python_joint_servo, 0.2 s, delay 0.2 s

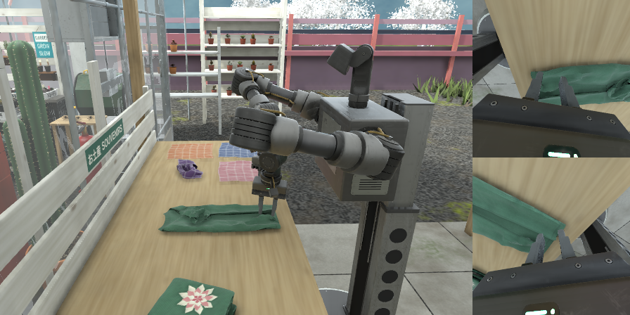R joints 110 18 -109 140 -60 -2 76, 344 -101 901, 1 15 -99, -72 -69 -11, 28. L joints 108 17 -106 139 -65 -3 108, 354 100 898, 5 -13 -99, 97 -22 7, 33. Torso joints 669. Base. Camera 480 1123 1486, -2 -93 -36, -100 2 0
right.servo_j([1.921, 0.306, -1.906, 2.449, -1.044, -0.037, 1.327])
right.gripper.move(0.028)
left.servo_j([1.879, 0.291, -1.856, 2.432, -1.135, -0.056, 1.879])
left.gripper.move(0.033)
torso.move(0.669)
base.move(0.000, 0.000, 0.000)

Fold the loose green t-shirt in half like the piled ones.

right.servo_j([1.903, 0.261, -1.920, 2.490, -1.043, -0.125, 1.694])
right.gripper.move(0.032)
left.servo_j([1.860, 0.222, -1.857, 2.471, -1.132, -0.129, 2.073])
